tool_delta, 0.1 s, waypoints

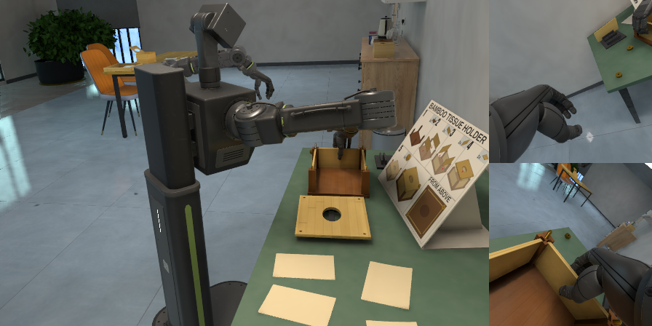R 299 528 1357, -4 100 1, -6 -1 100, 15, tips 13 25 105, 18 54 105, 3 51 105, -11 49 102, -24 51 92. L 60 387 1710, 0 100 -1, -99 0 -15, 20, tips 12 -23 104, 18 -55 106, 3 -56 106, -11 -56 102, -23 -58 92. Base. Camera 592, -2 37 93, 100 6 0

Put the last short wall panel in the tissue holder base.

R500500499500500500501i500500501m500501500r500504501l500503500 L500500500500500499499t500500501i500501500m500500500l500500500 B500501500
